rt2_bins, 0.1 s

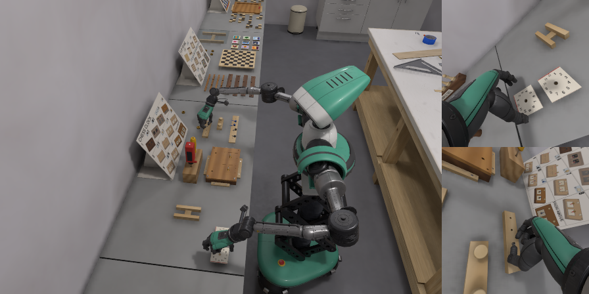R 619 -368 884, 0 -2 -100, 50 87 -2, 9, tips 18 30 106, 18 64 107, 7 43 74, -10 40 66, -22 39 59. L 424 476 944, 0 0 -100, -100 0 0, 84, tips 15 3 125, 24 -96 125, 6 -96 125, -10 -40 66, -21 -39 60. Base. Camera 334 1166 2155, 9 -73 -68, -99 -13 1

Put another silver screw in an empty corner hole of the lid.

0 128 128 128 128 128 128 234 128 129 128 128 127 128 128 128 128 128 128 128 128 128 128 128 128 128 128 128 128 34 128 128 128 128 128 128 128 128 128 128 128 128 128 128 128 128 128 128
